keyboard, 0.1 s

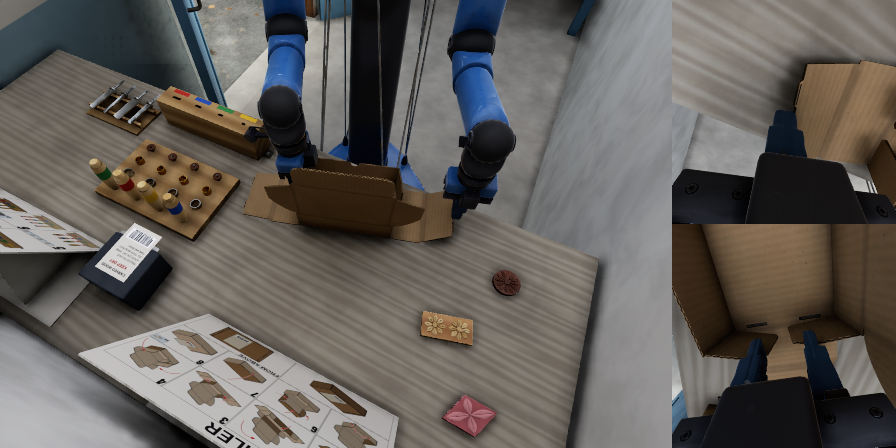R -85 693 521, 8 100 1, -16 2 -99, 39. L 263 722 460, 0 100 0, -98 0 18, 0. Base. Camera 770, -1 86 51, 100 1 0

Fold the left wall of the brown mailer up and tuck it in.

R> z2 L> a6 r4 w1 i1 j2
